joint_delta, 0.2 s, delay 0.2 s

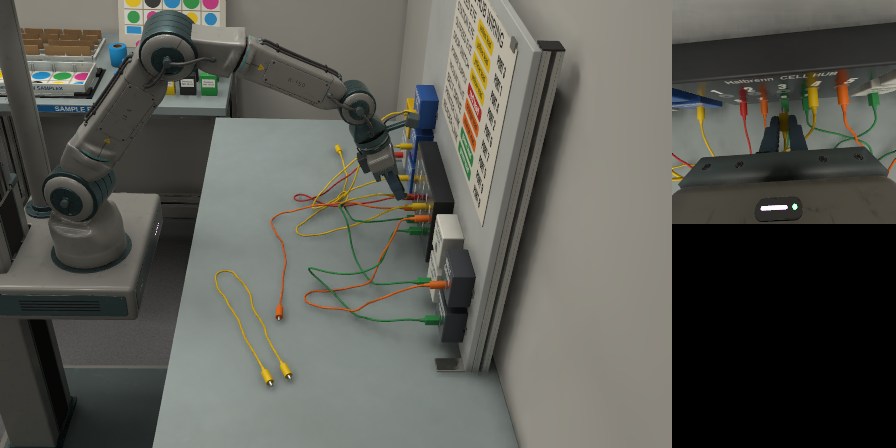R joints 12 29 17 88 -14 37 10, 705 1 135, 46 0 -89, 1 -100 0, 13. Torso joints 444. Base. Camera 495 -1257 968, 5 81 -59, 100 -3 4

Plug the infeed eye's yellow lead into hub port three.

R507521508461506515479487 B500500500
